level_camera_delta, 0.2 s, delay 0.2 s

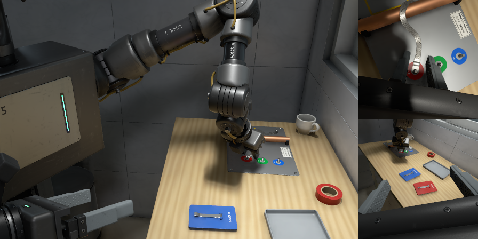R -117 343 388, 72 23 65, 68 -36 -63, 110. L 212 558 853, 38 82 44, 76 0 -65, 30. Camera 1376, 0 46 89, 100 0 0

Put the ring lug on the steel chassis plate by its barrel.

R500500500 L500501500500500500470
